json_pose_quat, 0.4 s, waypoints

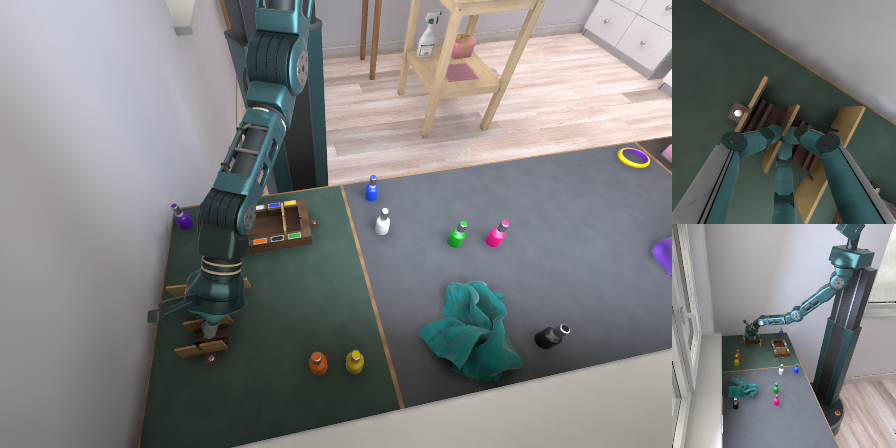R 372 -487 42, -19 -38 -91, -89 46 0, 0, tips 0 -11 153, 6 3 151, -6 3 151. Base. Camera 689 -418 622, -47 36 -80, 61 79 -1
{"arm": {"position": [0.372, -0.487, 0.042], "rotation": [0.185, 0.509, -0.833, 0.112], "gripper": 0.000, "thumb": [0.000, -0.011, 0.153], "index": [0.006, 0.003, 0.151], "middle": [-0.006, 0.003, 0.151]}, "base": [0.000, 0.000, 0.000]}

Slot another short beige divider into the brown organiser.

{"arm": {"position": [0.372, -0.487, 0.103], "gripper": 0.032, "thumb": [0.000, 0.018, 0.133], "index": [-0.024, -0.014, 0.124], "middle": [0.024, -0.014, 0.124]}}
